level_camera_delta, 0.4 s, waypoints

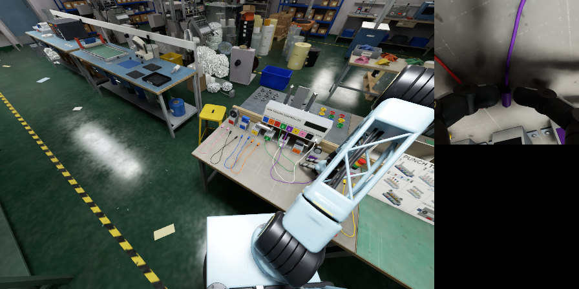R 681 879 470, 16 98 15, -50 -5 86, 14, tips 0 -20 158, 30 124 157, 0 18 160, -30 125 157. Base. Camera 901, 0 76 65, 100 0 0

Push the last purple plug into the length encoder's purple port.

R500520500500500500500t500500500i500500500m500501501r500500500 B500500500
